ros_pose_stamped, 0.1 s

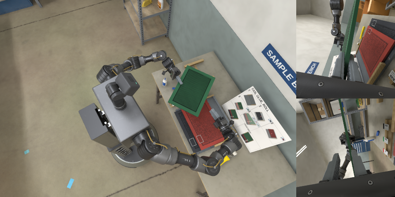R 600 -249 983, 5 100 0, 0 0 -100, 27. L 538 51 982, -7 -100 -3, -2 3 -100, 8. Base. Camera 37 -358 2161, 17 34 -92, 86 -51 -3
right_pose: {position: {x: 0.5999, y: -0.2494, z: 0.9830}, orientation: {x: -0.706, y: 0.019, z: -0.018, w: 0.708}}
right_gripper: {position: 0.0267}
left_pose: {position: {x: 0.5384, y: 0.0511, z: 0.9823}, orientation: {x: -0.018, y: -0.718, z: 0.695, w: 0.030}}
left_gripper: {position: 0.0077}
base: {forward: 0.0000, left: 0.0000, turn_left: 0.000}

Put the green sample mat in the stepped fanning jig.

right_pose: {position: {x: 0.5996, y: -0.2492, z: 0.9834}, orientation: {x: -0.706, y: 0.019, z: -0.018, w: 0.708}}
left_pose: {position: {x: 0.5135, y: 0.0412, z: 0.9853}, orientation: {x: -0.028, y: -0.706, z: 0.707, w: 0.032}}
left_gripper: {position: 0.0000}
base: {forward: 0.0001, left: -0.0001, turn_left: 0.000}
